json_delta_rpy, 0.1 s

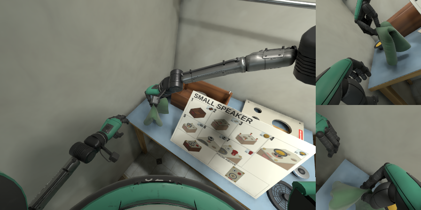R 468 16 156, 0 -1 -100, 61 79 -1, 2, tips 14 32 125, 26 47 125, 8 51 126, -10 43 56, -22 42 51. L 367 166 85, 39 -15 -91, -84 35 -42, 46, tips 15 -17 124, 21 -77 125, 4 -77 125, -13 -77 121, -27 -79 109. Base. Head 0 50. Camera 88 -11 628, 62 1 -78, 0 -100 -1

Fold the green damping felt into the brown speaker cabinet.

{"right": {"position": {"x": 2.0, "y": -2.1, "z": 6.3}, "grip": 0.00}, "left": {"grip": 0.48}}
